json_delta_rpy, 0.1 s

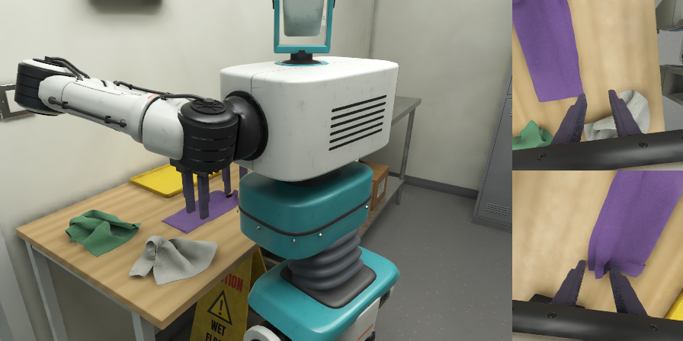R 414 -110 32, 0 0 -100, 93 37 0, 44. L 321 95 77, 0 0 -100, -99 -14 0, 40. Base. Camera -396 549 536, 68 -63 -38, -68 -73 -1

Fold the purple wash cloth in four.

{"right": {"position": {"x": 0.9, "y": -0.1, "z": -3.1}}}
